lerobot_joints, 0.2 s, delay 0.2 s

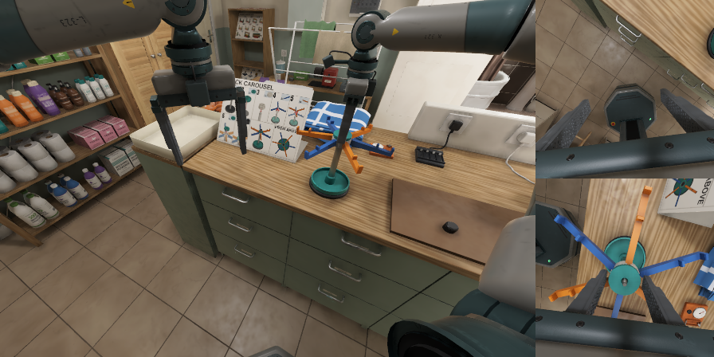R joints -46 128 49 94 -65 85 160, 596 -414 226, 0 0 -100, 78 -62 0, 65. L joints 113 14 -86 97 -67 97 -95, 522 -17 285, 0 0 -100, 0 -100 0, 128. Torso joints 690. Base. Camera 136 -27 541, 71 -22 -67, -30 -96 0
{"right_j1.pos": -46.2, "right_j2.pos": 127.7, "right_j3.pos": 49.3, "right_j4.pos": 94.4, "right_j5.pos": -65.4, "right_j6.pos": 84.8, "right_j7.pos": 160.0, "right_grip.pos": 51, "left_j1.pos": 113.1, "left_j2.pos": 14.3, "left_j3.pos": -85.6, "left_j4.pos": 97.1, "left_j5.pos": -66.6, "left_j6.pos": 96.8, "left_j7.pos": -94.9, "left_grip.pos": 100, "t1.pos": 689.6, "forward.pos": 0.0, "left.pos": 0.0, "turn_left.pos": 0.0}

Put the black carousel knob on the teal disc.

{"right_j1.pos": -40.5, "right_j2.pos": 119.5, "right_j3.pos": 52.0, "right_j4.pos": 98.3, "right_j5.pos": -67.2, "right_j6.pos": 93.6, "right_j7.pos": 138.4, "right_grip.pos": 51, "left_j1.pos": 113.2, "left_j2.pos": 14.2, "left_j3.pos": -85.6, "left_j4.pos": 97.1, "left_j5.pos": -66.5, "left_j6.pos": 96.8, "left_j7.pos": -94.8, "left_grip.pos": 100, "t1.pos": 689.7, "forward.pos": 0.0, "left.pos": 0.0, "turn_left.pos": 0.0}
